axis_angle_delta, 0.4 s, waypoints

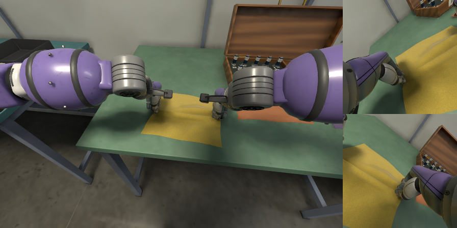R 516 -91 27, 0 0 -100, 100 -1 0, 0, tips 13 43 123, 21 46 124, 2 49 126, -12 47 122. L 518 120 28, 0 0 -100, -100 1 0, 0, tips 18 -38 126, 22 -51 126, 4 -42 121, -12 -47 122. Base. Head 9 49. Camera 183 12 388, 65 10 -75, 15 -99 0

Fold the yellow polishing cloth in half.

right position: 0.0 0.0 1.3; thumb: 0.6 2.8 -1.4; index: -0.2 -1.7 -0.9; middle: 0.3 -1.1 -0.6; ring: 0.0 0.1 0.0
left position: 0.0 0.0 1.3; thumb: 0.1 -3.7 -1.8; index: -0.3 2.0 -1.0; middle: 0.0 0.1 -0.1; ring: 0.0 0.0 0.0
base: 0.0 0.0 0.0
